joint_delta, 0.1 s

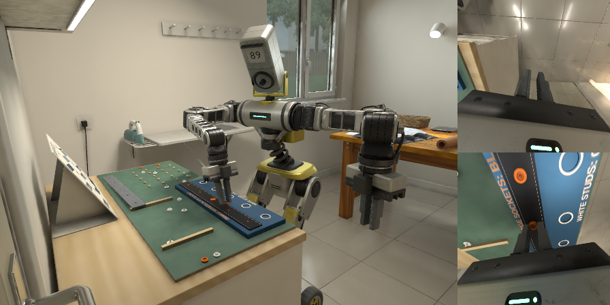R joints 91 -7 -97 64 -83 70 -11, 465 146 862, 4 24 -97, -99 16 0, 17. L joints 100 71 -94 57 90 -96 -34, 435 590 931, 0 0 -100, 32 95 0, 14. Torso joints 338. Base. Camera 1041 791 1245, -66 -71 -25, -72 69 -4

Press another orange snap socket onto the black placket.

R497480500475501502495483 L499500500499500500499500 B500500500
